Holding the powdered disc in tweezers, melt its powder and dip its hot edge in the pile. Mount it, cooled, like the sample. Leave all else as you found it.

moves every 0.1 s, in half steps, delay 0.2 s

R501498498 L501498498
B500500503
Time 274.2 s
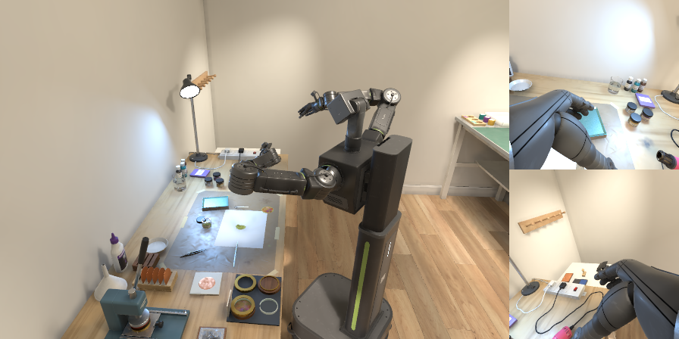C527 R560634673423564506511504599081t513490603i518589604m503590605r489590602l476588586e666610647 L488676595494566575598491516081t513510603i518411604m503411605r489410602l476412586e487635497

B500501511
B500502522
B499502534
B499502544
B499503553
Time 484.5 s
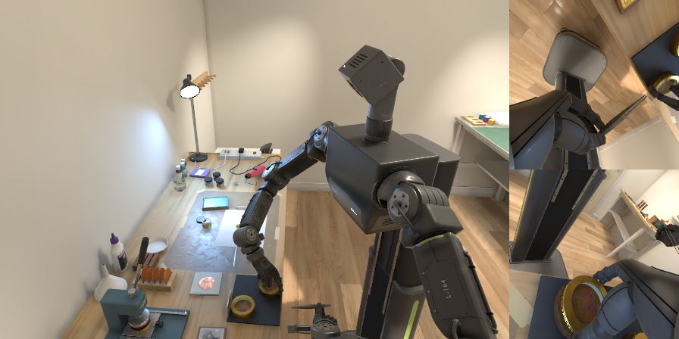C527 R509726462500600500576500436081t513489603i520588605m505590605r492533555l482533550e520654536 L542696410511500599483401502002t512468605i520453605m505454605r492466552l482467547e589636330

hold
hold
R503498500
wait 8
Rt500504501i500499500m500498500
R500500500t500511501i500495500m500495500
Ri500495500m500494500
R500502500t499506501i500502499m501494500
Rt499501500m501494500
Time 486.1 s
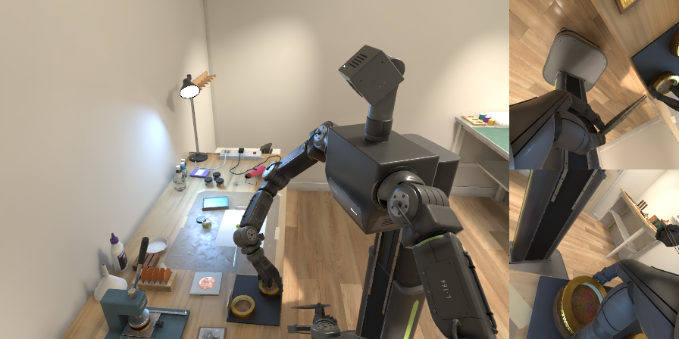C527 R509725462500600500576500436079t513494604i520585606m505587605r492533555l482533550e520654535 L542696410511500599483401502002t512468605i520453605m505454605r492466552l482467547e589636330

R502504501t499511502i500498501m500496501
R502508501t501529500i499490502m500489500r500501498l500500498
R502510501500502500500t502545495i499481503m499481499r500500497
R502510501500516500500t503548492i498478503m500478498
R502510501500536500500r500500498l501500498
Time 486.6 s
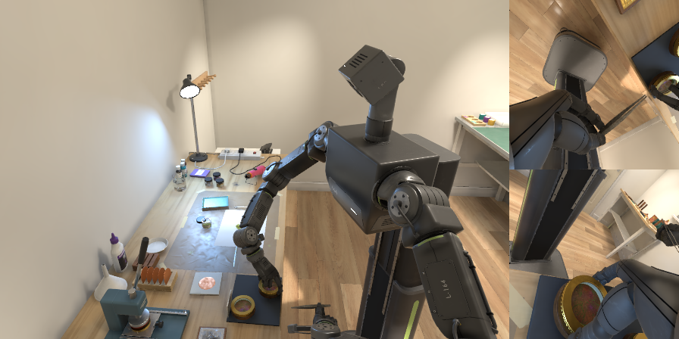C527 R508726462500600500576500435075t513497604i520585606m505584605r492534554l482533549e520654535 L542696410511500599483401502002t512468605i520453605m505454605r492466552l482467547e589636330

R502508501500558500500i498478503m500477498r500500498
R502508501500572500500t502546492r500500498l501501498
R502508501500580500500r500500498l500500498
R502508501500582500500
R503508500500580500500r500500498l500500498
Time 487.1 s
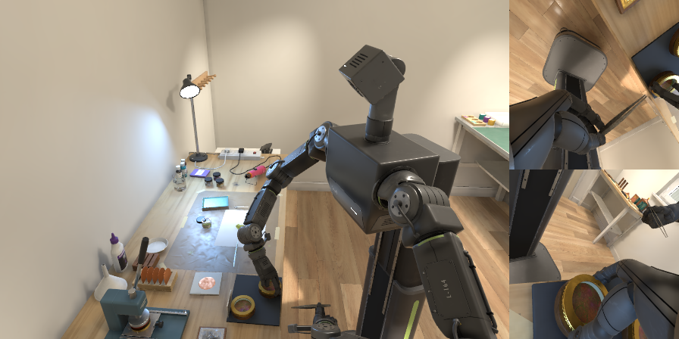C527 R508726462500600500549500413074t514498604i521585606m505583605r492534551l483533546e526654542 L542696411511500599483401502002t512468605i520453605m505454605r492466552l482467547e589637330

R503508500500572500500
R501510498500554500500
R501512498500538500500r500501499l500501499
R501514498500528500500
R501516498502526501500
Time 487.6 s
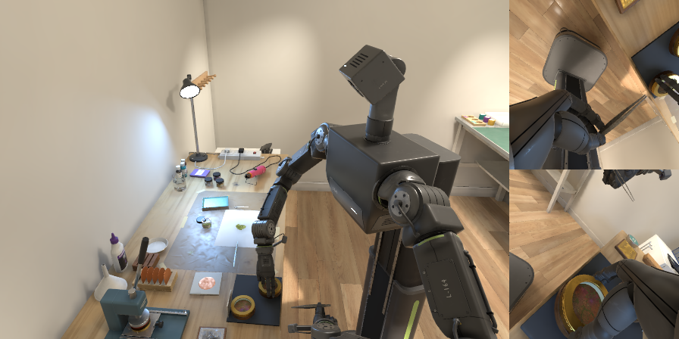C527 R509726462500600500496500400074t513497604i521584606m505583605r492534549l482534544e536655548 L543696411511501599483401502002t512468605i520453605m505454605r492466552l482467547e589637330

R500516500502534501500
R500516500502544501500t503548492i498479502r499501499l500501499
R500516500501556498500
R502516501501564498500
R500514503501568498500
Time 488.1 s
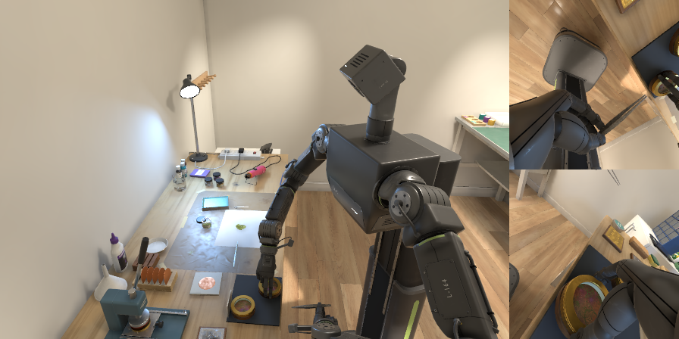C527 R509727462500600499473499404074t510497604i522583606m506583605r492535548l482535543e545659547 L543696411511501599483401502002t512468605i520453605m505454605r492466552l482467547e589637330

R499514502502570501500
R498514503503570500500
R496514505503568500500
R498512506503562500500
R499512507503552500500
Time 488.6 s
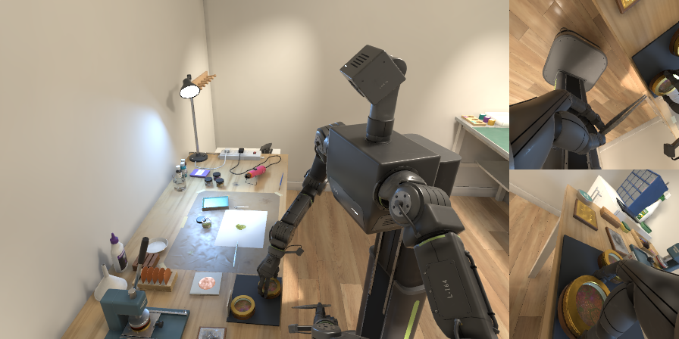C527 R509727461500600499427499432073t503499603i523583606m507585604r491535547l482535543e567668538 L543696410511500599483401502002t512468605i520453605m505454605r492466552l482467547e589637330

R499514507501534498500
R501512506
R501506506
R499500507
R501498506
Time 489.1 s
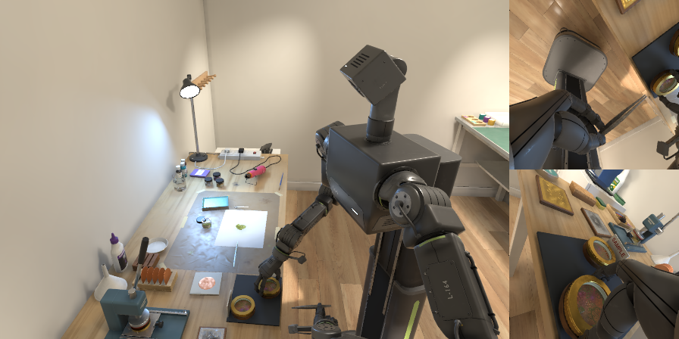C527 R509727461499600499414499450073t502500603i524584606m507586604r491535547l482535543e576671530 L543696410511500599483401502002t512468605i520453605m505454605r492466552l482467547e589637330

hold
Rt508545493i496479503r500501499
hold
Rt504545493i497478503
R500502503t503535497i498483503m500482500
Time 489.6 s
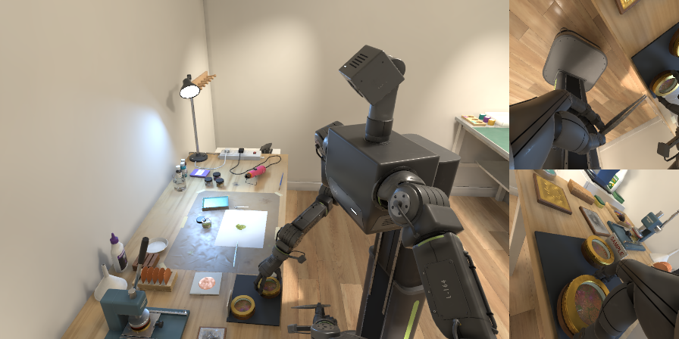C527 R509726462500600499413499451074t508499604i522585606m505585605r491536547l482535542e577671530 L542696410511500599483401502002t512468605i520453605m505454605r492466552l482467547e589637330

Rt501512501i499494502m500494501
R500500503t501500500i500501500m500501500
Rt500499500m500501500
Rt500499500i500501500m500502500
Rt500498500m500502500
Rt501494499i499500500m500504500r500499501l500500501
Rt503493499i498500500m500502500r500499503l501498502
Rt504495500i497501500l500499503
Rr500499506l500498505
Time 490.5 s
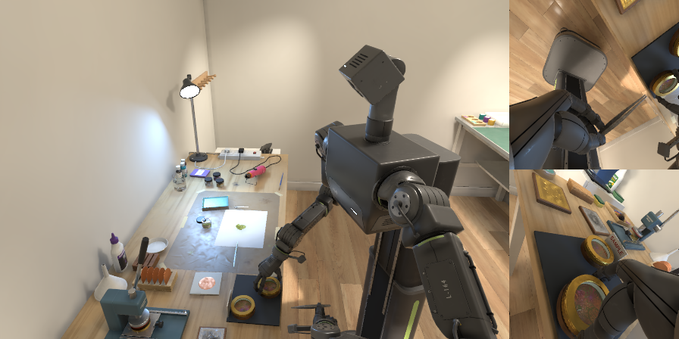C527 R509727462500600500413500451081t509491603i522588605m506590605r491535548l482535543e577671530 L542696410511500599483401502002t512468605i520453605m505454605r492466552l482467547e589637330

Ri498501499r500500504
Rt501501500r500500502l500500503
Rr500500502l501500501
Rl501500501
R502498501
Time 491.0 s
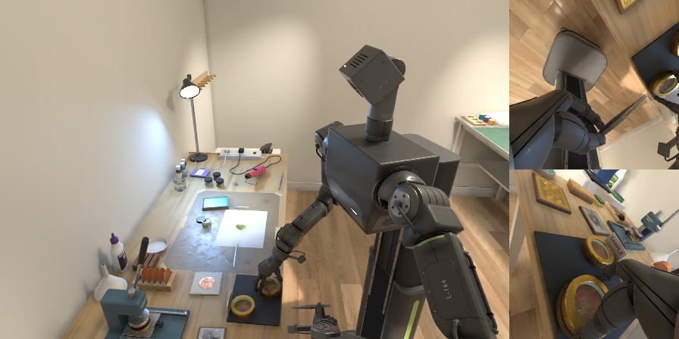C527 R508726462500600500413500451081t512489603i520588604m506590605r492534554l482533549e577671530 L542696410511500599483401502002t512468605i520453605m505454605r492466552l482467547e589637330

Rr500500501l500500501
R502494501l500500501
R502486504
R502478504500498500500r500499501
R499472504500488500500i500503499
R498472503500476500500
